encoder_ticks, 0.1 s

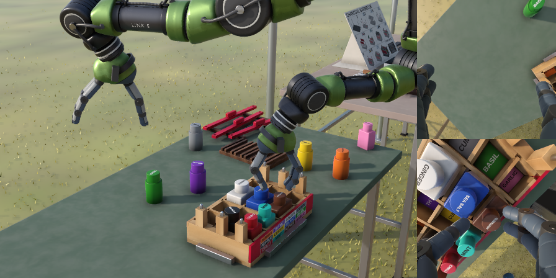R joints -37 -15 109 -14 -58 -157, 372 -25 901, -3 0 -100, -95 -30 2, 42, tips 0 -30 145, 12 29 147, -12 29 147. L joints -8 61 30 20 -115 32, 736 89 1092, 17 -2 -99, -92 -36 -15, 126, tips 0 75 145, 12 -74 147, -12 -74 147. Torso joints 769. Base. Camera 310 1200 1529, 17 -91 -39, -98 -18 -1
1622,1882,3288,1888,1387,267,42,0,-30,145,12,29,147,-12,29,147,1952,2737,2388,2279,737,2414,126,0,75,145,12,-74,147,-12,-74,147,769,0,0,2048

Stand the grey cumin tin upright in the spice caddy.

1745,1897,3308,1941,1366,192,45,0,-32,145,12,31,147,-12,30,147,1952,2739,2384,2278,739,2414,126,0,75,145,12,-74,147,-12,-74,147,769,0,0,2048
